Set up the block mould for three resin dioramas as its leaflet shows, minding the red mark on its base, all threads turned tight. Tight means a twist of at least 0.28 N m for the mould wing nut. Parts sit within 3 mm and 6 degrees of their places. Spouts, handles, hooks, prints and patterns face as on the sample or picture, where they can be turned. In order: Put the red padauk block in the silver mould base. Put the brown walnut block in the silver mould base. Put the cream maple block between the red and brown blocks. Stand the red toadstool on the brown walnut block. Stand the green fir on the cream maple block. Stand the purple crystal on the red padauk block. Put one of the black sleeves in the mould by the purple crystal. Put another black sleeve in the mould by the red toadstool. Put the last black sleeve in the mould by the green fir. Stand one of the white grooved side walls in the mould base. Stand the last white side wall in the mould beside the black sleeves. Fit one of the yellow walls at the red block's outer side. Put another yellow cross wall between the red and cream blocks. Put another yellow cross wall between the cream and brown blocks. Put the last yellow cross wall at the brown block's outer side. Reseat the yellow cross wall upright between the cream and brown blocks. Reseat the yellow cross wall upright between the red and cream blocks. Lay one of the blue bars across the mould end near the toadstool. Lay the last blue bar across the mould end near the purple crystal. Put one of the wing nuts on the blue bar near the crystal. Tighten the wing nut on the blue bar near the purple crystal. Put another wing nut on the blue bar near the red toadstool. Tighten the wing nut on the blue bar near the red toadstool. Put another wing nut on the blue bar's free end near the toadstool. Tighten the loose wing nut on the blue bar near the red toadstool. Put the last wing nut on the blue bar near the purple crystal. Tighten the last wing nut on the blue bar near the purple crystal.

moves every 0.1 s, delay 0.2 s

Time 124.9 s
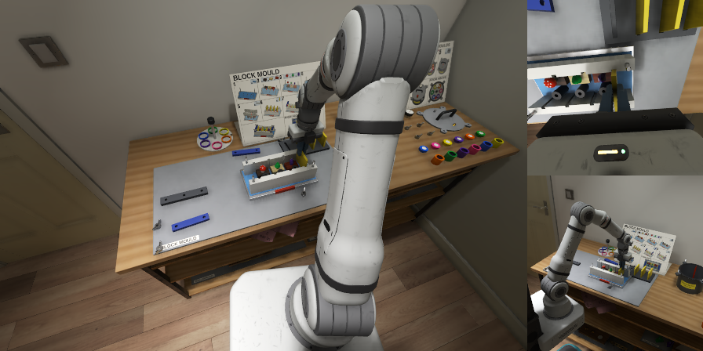C551 R534641392500600500596500529007e533525319

R500509499
hold
hold
R500501500500500500510
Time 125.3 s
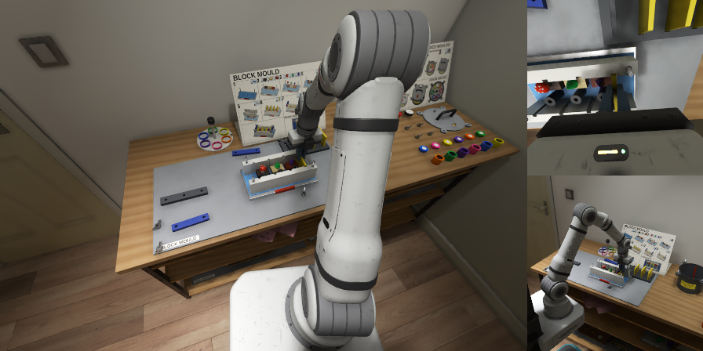C551 R534645392499600500596501529007e533526321

R500501500500500500507
hold
hold
hold
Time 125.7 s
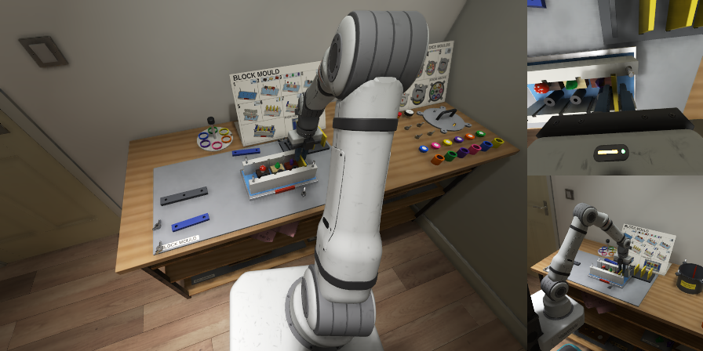C551 R534646392499600500596501529014e533527321

hold
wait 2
R500493500
R501485501
R502473505
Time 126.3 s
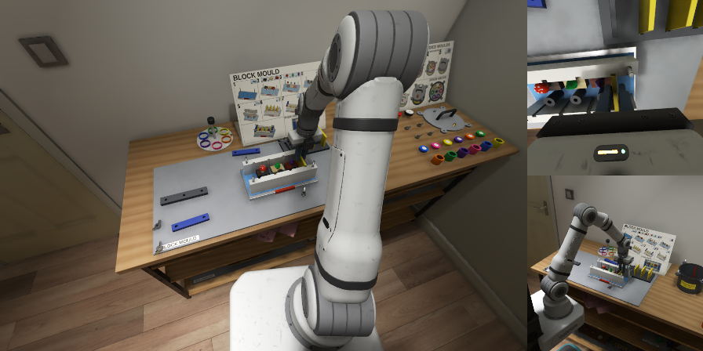C551 R534645392499600500596501529014e533527321

R504467511
R509474524
R515487537500499500506
R518500546
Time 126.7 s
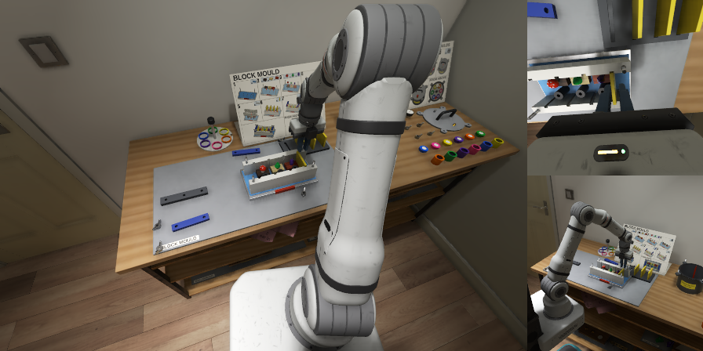C551 R535634395499600501596501529014e534524318

R518506548
R518508547500500499500
R518510547
R517514544
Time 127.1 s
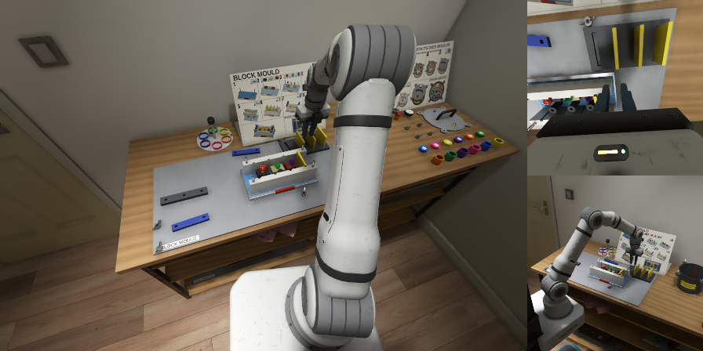C551 R544634416500600500595500530020e538536333

R515518538
R509518524
R504515511
R501508503
